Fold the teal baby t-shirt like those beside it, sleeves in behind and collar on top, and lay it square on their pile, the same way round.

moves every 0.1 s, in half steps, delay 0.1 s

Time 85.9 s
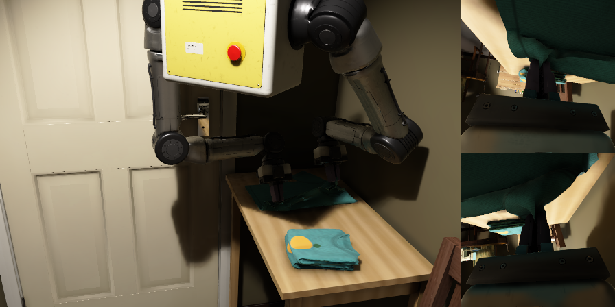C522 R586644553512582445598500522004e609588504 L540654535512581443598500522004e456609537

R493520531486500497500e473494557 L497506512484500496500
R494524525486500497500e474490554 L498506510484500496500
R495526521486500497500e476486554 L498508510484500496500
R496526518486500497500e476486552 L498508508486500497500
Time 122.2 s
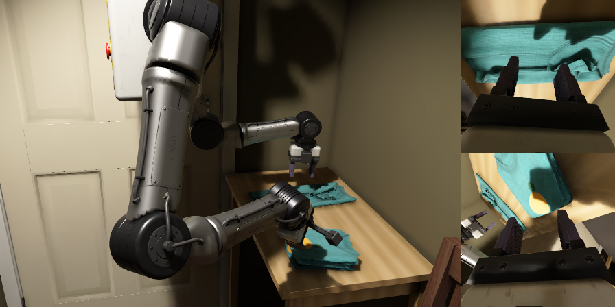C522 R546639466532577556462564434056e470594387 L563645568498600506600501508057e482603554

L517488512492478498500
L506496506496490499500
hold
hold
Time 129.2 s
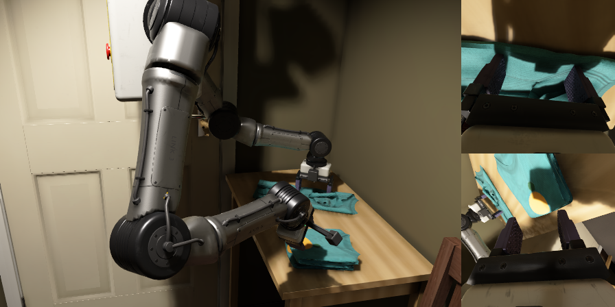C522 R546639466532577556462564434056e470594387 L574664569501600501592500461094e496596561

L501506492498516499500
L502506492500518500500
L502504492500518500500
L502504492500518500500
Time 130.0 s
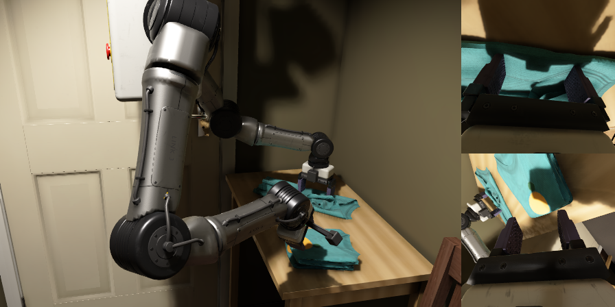C522 R546639466532577556462564434056e470594387 L576664566501600500579499439094e497595561

L502506488500524500500
L502506488500524500500
L499504489500526500500
L500506487498526499500
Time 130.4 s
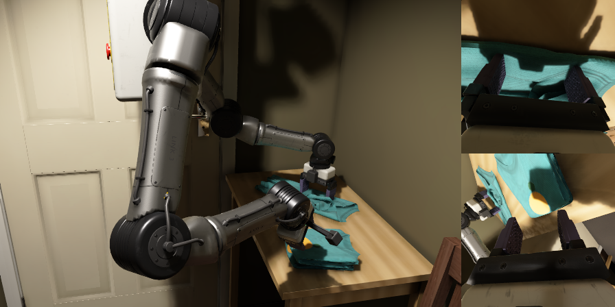C522 R546639466532577556462564434056e470594387 L577664564501600500567500426094e498595562

L500506487498526499500
L500504487499526502500
L498506487499528502500
L498506487500528500500
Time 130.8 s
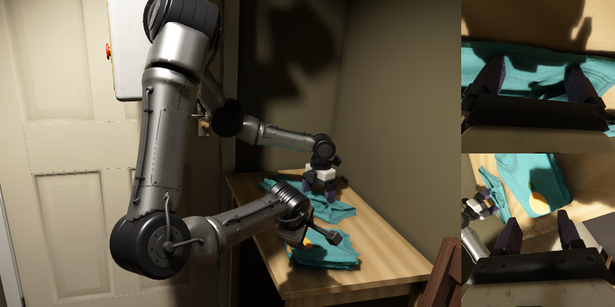C522 R546639466532577556462564434056e470594387 L577664562500600500552500415094e498594562

L497504489500526500500
L495506488498526499500
L497506491498526499500
L495504490500524500500
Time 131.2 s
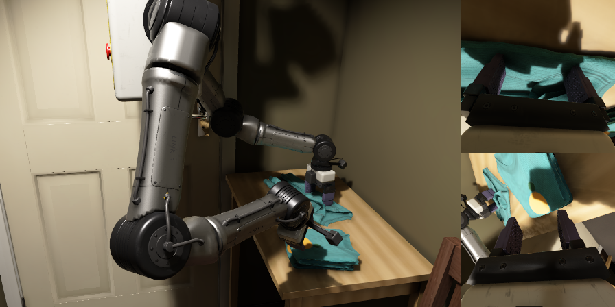C522 R546639466532577556462564434056e470594387 L577664560501600500535499406094e498594562

L495504488499524502500
L495506488499524502500
L497506491500524500500
L495506490500522500500
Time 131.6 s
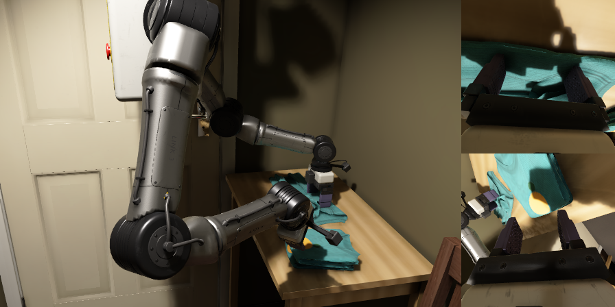C522 R546639466532577556462564434056e470594387 L577664558501600500519500402094e498594563

L493506489500520500500
L494506487499520502500
L494506487499518502500
L495506488498516499500
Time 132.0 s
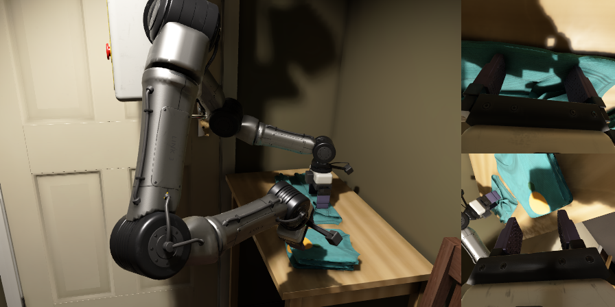C522 R546639466532577556462564434056e470594387 L576664556500600500504500400094e498595563

L495504490498514499500
L495504490499512502500
hold
hold
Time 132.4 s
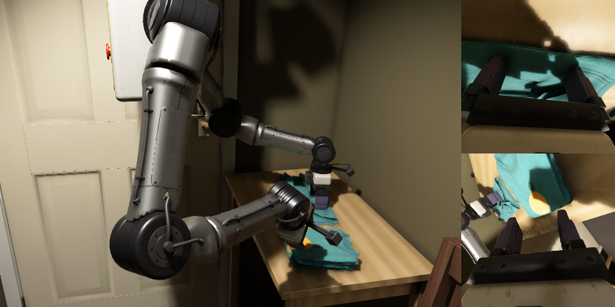C522 R546639466532577556462564434056e470594387 L576664555500600500496500400094e497595563

L497504497500502500500
hold
hold
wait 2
L497506495499504502500
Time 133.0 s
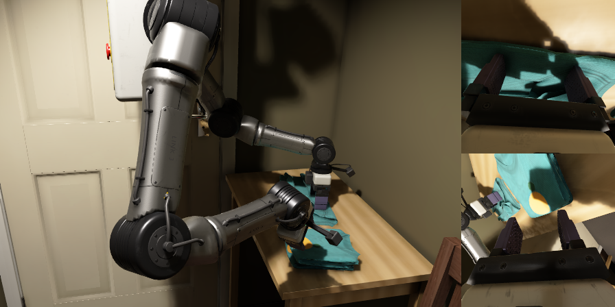C522 R546639466532577556462564434056e470594387 L576664555501600500495500400094e497595563

L496506492499508502500
L495506488497512501500
L494506486497514501500
L495506484500516500500
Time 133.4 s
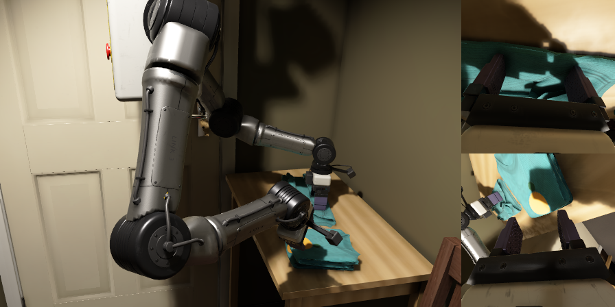C522 R546639466532577556462564434056e470594387 L576664554500600499489499401094e498595563

L496506480500518500500
L494504479497520501500
L495506477497522501500
L495506477500522500500
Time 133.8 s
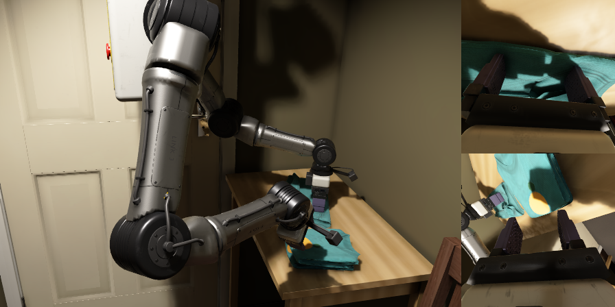C522 R546639466532577556462564434056e470594387 L575664550500600499476499403094e498595562

L493506475500522500500
L492506474499524502500
L492506474499526502500
L494506473497526501500
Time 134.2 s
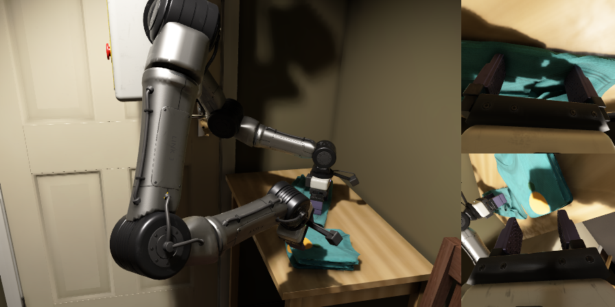C522 R546639466532577556462564434056e470594387 L574664546500600500460500408094e498595561

L494506473498524499500
L492504474500524500500
L490504474499526502500
L492506474499526502500
